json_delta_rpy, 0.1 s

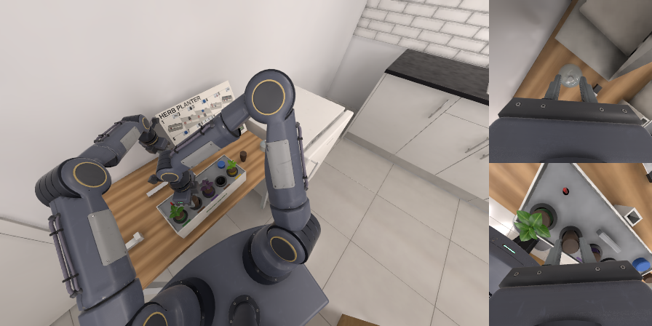R 360 6 121, 0 0 -100, 88 -47 0, 34. L 678 41 88, 15 -14 -98, -68 -73 0, 36. Base. Camera 37 -37 710, 51 -30 -81, -50 -86 0

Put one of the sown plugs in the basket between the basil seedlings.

{"right": {"position": {"x": 0.9, "y": 0.3, "z": -4.6}, "grip": 0.26}}
